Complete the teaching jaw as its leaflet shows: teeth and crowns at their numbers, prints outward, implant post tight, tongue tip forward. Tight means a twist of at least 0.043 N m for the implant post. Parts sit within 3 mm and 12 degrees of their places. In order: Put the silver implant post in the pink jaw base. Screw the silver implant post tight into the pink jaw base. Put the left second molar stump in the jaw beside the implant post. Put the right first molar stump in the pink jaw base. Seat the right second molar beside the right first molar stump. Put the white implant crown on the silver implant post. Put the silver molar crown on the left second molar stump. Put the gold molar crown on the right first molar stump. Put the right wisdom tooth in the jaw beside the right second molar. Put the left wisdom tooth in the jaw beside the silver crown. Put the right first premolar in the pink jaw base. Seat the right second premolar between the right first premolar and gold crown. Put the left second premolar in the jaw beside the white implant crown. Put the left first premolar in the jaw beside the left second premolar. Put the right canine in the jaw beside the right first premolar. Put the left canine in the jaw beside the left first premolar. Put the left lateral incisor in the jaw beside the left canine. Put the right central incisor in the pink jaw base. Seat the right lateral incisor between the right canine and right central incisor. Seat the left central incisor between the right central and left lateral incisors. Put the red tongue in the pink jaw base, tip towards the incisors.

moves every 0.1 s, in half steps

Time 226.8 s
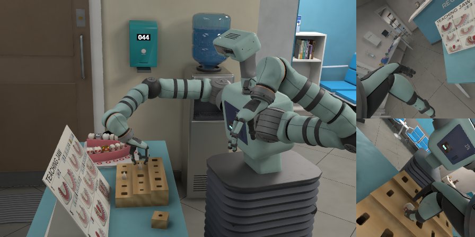C519 R469666601500600500599500513014t513520604i513558605m506536562e475604659 L547596489500600500568500573081t513510603i518411604m503410605e625591496

R501522501i500495500
R501510501t499504500i500495500
Ri500495500
Rt500503500i501494500
Rt501500500i500498500
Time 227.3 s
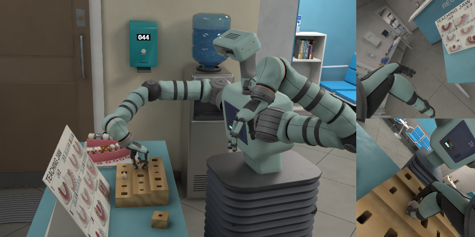C519 R469669601500600500599500513007t513525605i513552606m506536562e475606658 L547596489500600500568500573081t513510603i518411604m503410605e625591496

Rt501505499i501494498
Rt501510497i502490496m500500498
Rt501512496i502488495m500500497
hold
Rt501511497i502488496m500500497
Rm500500497
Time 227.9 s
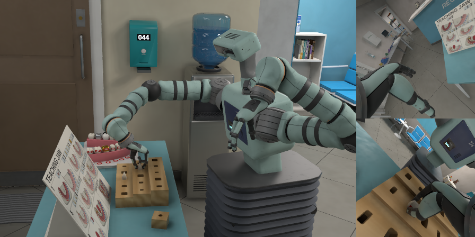C519 R468670601500600500599500513005t513527604i513551605m506537559e475606658 L547596489500600500568500573081t513510603i518411604m503410605e625591496

hold
Rm500500497
R502498504
hold
Rm500500498
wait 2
R500494503m500501499
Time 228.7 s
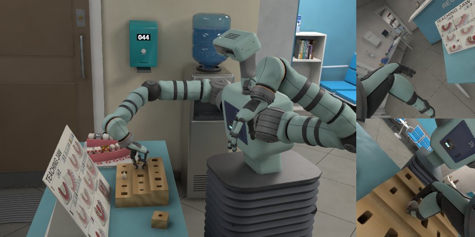C519 R468670601500600500599500513005t513527604i514551605m506537554e475606658 L547596489500600500568500573081t513510603i518411604m503410605e625591496

R500492503
R502486504
R502480504
R501468501
R503454503499496499500
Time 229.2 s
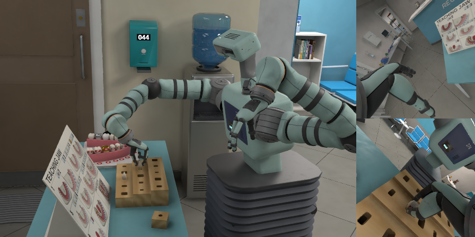C519 R468665601500600500599500513005t513527604i514551605m506538553e475604659 L547596489500600500568500573081t513510603i518411604m503410605e625591496

R500426508499488499500
R494402519500474500500
R488408538501446501500
R482430556501422501500
R477452568501412499500
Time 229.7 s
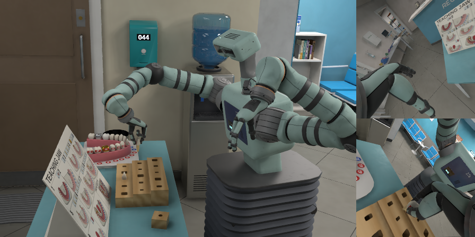C519 R465644609499600499587501550005t513527604i514551605m506538553e479585658 L547596489500600500568500573081t513510603i518411604m503410605e625591496

R475470577501410499500
R472482580501408501500t502512496
R471488581501408501500
R472494582501408501500
R471498584501408501500
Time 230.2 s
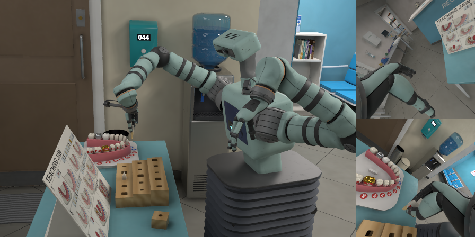C519 R457640630500600498518502598005t513527604i514551605m506538553e485570668 L547596489500600500568500573081t513510603i518411604m503410605e625591496

R472502582501408501500
R471508581501408501500
R472516580501410501500
R475524574501412501500
R478538564501416501500
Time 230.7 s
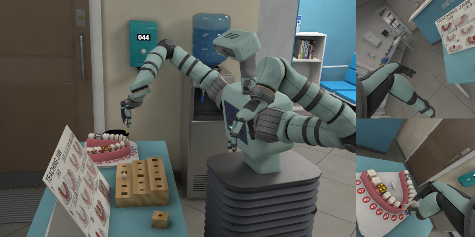C519 R449643651501600500437501578005t513527604i514551605m506538553e492567694 L547596489500600500568500573081t513510603i518411604m503410605e625591496

R483552552499426501500
R489558536499448501500
R496556520500470500500
R499542507500486500500
R501526501
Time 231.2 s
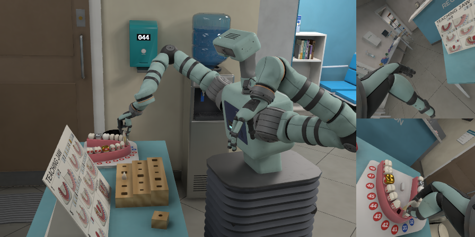C519 R446658659501600500410500544005t513527604i514551605m506538553e494575707 L546596489500600500568500573081t513510603i518411604m503410605e625591495

R503510503
R503500503
hold
hold
R501508501
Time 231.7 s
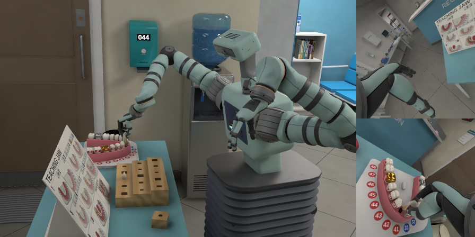C519 R446659659500600500410500544005t513527604i514551605m506538553e494576707 L547596489500600500568500573081t513510603i518411604m503410605e625591496

R503518500
R503528500
R503534503
R503530503
R501524501
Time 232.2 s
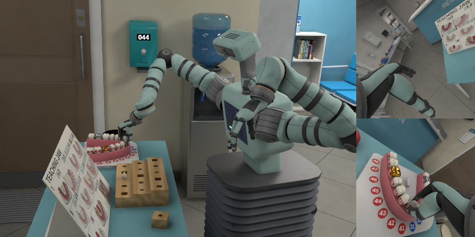C519 R447667659500600500410500544005t513527604i514551605m506538553e490580705 L547596489500600500568500573081t513510603i518411604m503410605e625591496

R501514501
hold
hold
R500498503t501506498i500494498
R500498503500498500500t500499500i500499500
Ri500501500
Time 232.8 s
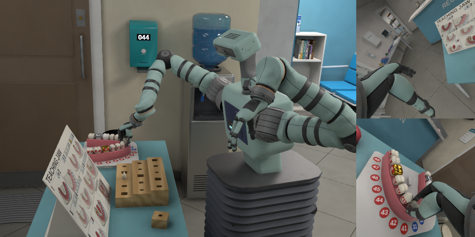C519 R446669659500600500410500544006t513525604i513551605m506538553e490581705 L547596489500600500568500573081t513510603i518411604m503410605e625591495

Rt500499500i500502500
Rt500499500i500503500
R501494501t500498500i500503500
R501478501t500494500i500506500m500499503
R501458499m500499506
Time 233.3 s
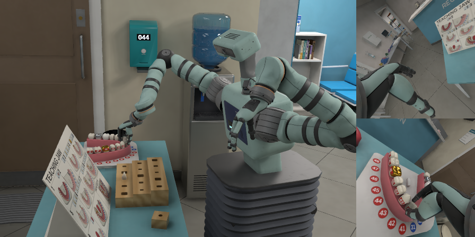C519 R446666659500600500410500544013t513521604i513557605m506537554e491580705 L546596489500600500568500573081t513510603i518411604m503410605e625591495

R504432480499496501500t499496500m500498506
R507418456500488500500i499502500m500500505
R511432421500480500500m499500504
R514458392500474500500e477470429
R514476379500474500500
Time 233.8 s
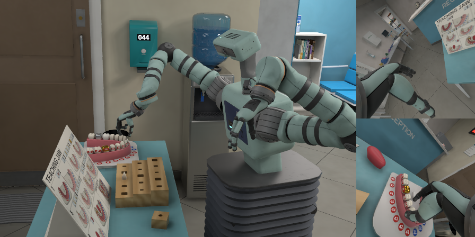C519 R449651639500600500404500528017t512519604i513560605m505536562e491571698 L547596489500600500568500573081t513510603i518411604m503410605e625591495

R514486376500474500500
R514494376500474500500
R516498377497474500500
R516504380497472500500
R514512382499472501500
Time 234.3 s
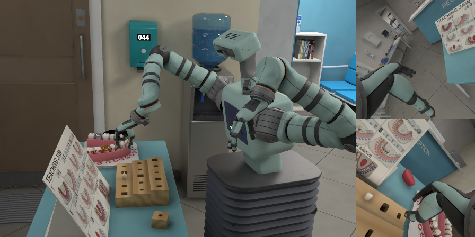C519 R453651604500600501400500503017t512518604i513560605m505536562e484571672 L547596489500600500568500573081t513510603i518411604m503410605e625591496

R514524392499474501500
R510536407497478500500
R506546439497484500500
R504550469497488500500
R501538490
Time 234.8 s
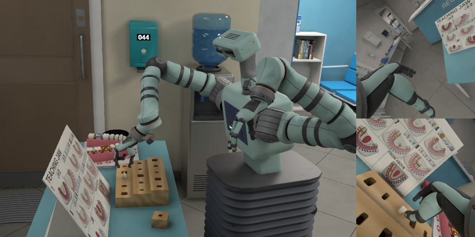C519 R455663585500600501401501487017t512518604i513560605m505536562e481580654 L547596489500600500568500573081t513510603i518411604m503410605e625591495

R500524500
hold
R503500503
hold
R500498503
hold
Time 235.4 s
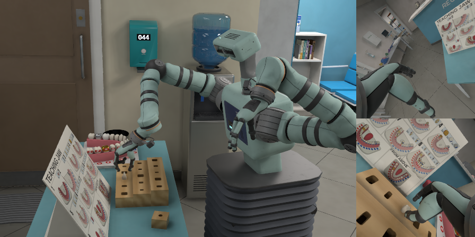C519 R455665585500600500401500487017t512518604i513560605m505536562e481582653 L547596489500600500568500573081t513510603i518411604m503410605e625591496

hold
R500516503t500505500i500495500
R500536503
R500534503t500505500i500495500
R500522503t500504500i500495500
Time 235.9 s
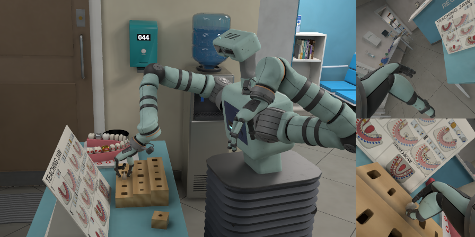C519 R454672585500600500401500487010t513523604i513555605m505536562e480586652 L547596489500600500568500573081t513510603i518411604m503410605e625591496

Rt500504500i500495500
Ri500495500
Rt500499500i501494500
R501498501t500500499i500497500
Rt501505499i501495498
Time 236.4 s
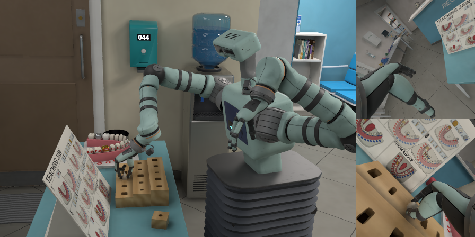C519 R455672585500600500401500487007t512524604i513550606m505536562e480587652 L547596489500600500568500573081t513510603i518411604m503410605e625591496

Rt501512497i501492497m500500498
Rt502515496i502490496m501500497
Rt501513496
Rt501513496i502489496m500500497
Rm500500497
Rt501512497
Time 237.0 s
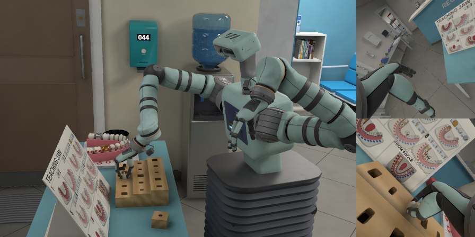C519 R455672585500600500401500487004t513526604i514550605m505537558e480587651 L547596489500600500568500573081t513510603i518411604m503410605e625591496

R500494503
R500492503m500500497
R500486503
R501480501
R503470503
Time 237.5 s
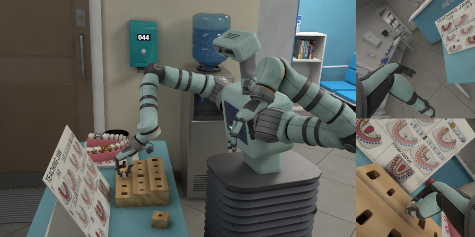C519 R454670585500600500401500487004t513527604i514550605m506537554e480586652 L547596489500600500568500573081t513510603i518411604m503410605e625591496

R502454504m500501498
R500424508500510500500
R500400518500524500500
R498404544500550500500
R497420570500576500500
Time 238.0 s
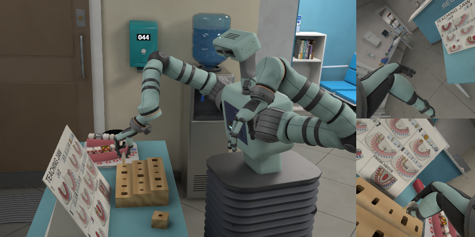C519 R454650590500600499400500507005t513527604i514550605m506538553e484573656 L547596489500600500568500573081t513510603i518411604m503410605e625591496

R495442584500588500500
R494462591501590499500
R493476598501592499500
R493484601503592500500
R495490602503592500500
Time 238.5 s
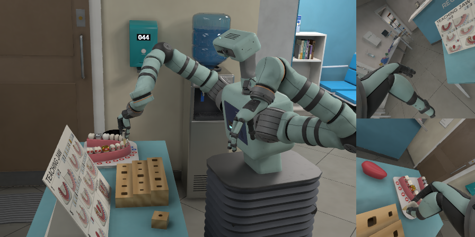C519 R452640615500600499440501580005t513527604i514550605m506538553e487566661 L547596489500600500568500573081t513510603i518411604m503410605e625591495

R493494604501592499500
R492498605501592499500
R493500604501592499500
R493504604501592499500
R495510602503590500500
